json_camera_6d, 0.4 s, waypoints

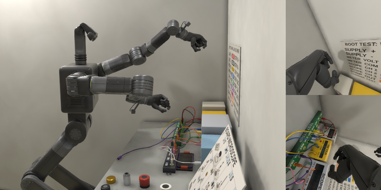R 147 88 1488, 78 50 -39, 56 -27 78, 10, tips 18 29 107, 18 64 108, 7 44 74, -10 40 66, -22 39 59. L 352 -265 1543, 47 88 6, -77 44 -46, 12, tips 17 -28 106, 17 -67 108, 6 -43 74, -10 -40 66, -22 -39 59. Base. Camera 1339, -5 -98 -21
{"right": {"position": [0.147, 0.088, 1.488], "rotation": [-0.282, 0.824, 0.491, 0.563, -0.273, 0.780], "gripper": 0.010, "thumb": [0.018, 0.029, 0.107], "index": [0.018, 0.064, 0.108], "middle": [0.007, 0.044, 0.074], "ring": [-0.010, 0.040, 0.066], "little": [-0.022, 0.039, 0.059]}, "left": {"position": [0.352, -0.265, 1.543], "rotation": [0.428, -0.175, -0.887, -0.770, 0.442, -0.459], "gripper": 0.012, "thumb": [0.017, -0.028, 0.106], "index": [0.017, -0.067, 0.108], "middle": [0.006, -0.043, 0.074], "ring": [-0.010, -0.040, 0.066], "little": [-0.022, -0.039, 0.059]}, "base": [0.000, 0.000, 0.000]}

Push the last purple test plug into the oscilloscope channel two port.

{"right": {"position": [0.147, 0.088, 1.487], "rotation": [-0.282, 0.823, 0.493, 0.563, -0.274, 0.780], "gripper": 0.010, "thumb": [0.018, 0.029, 0.107], "index": [0.017, 0.064, 0.108], "middle": [0.007, 0.044, 0.074], "ring": [-0.010, 0.040, 0.066], "little": [-0.021, 0.039, 0.059]}, "left": {"position": [0.352, -0.265, 1.540], "rotation": [0.428, -0.173, -0.887, -0.771, 0.443, -0.458], "gripper": 0.012, "thumb": [0.017, -0.028, 0.106], "index": [0.017, -0.066, 0.108], "middle": [0.006, -0.043, 0.074], "ring": [-0.010, -0.040, 0.066], "little": [-0.021, -0.039, 0.059]}, "base": [-0.003, -0.018, -0.165]}
